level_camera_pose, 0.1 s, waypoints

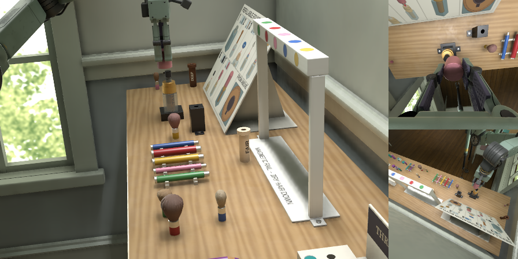R -106 325 1441, 0 100 -1, 0 -1 -100, 38. Camera 517, -2 36 93, 100 7 0
R474581610500600499500499400038

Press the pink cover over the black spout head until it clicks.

R475584614500600500500500400030
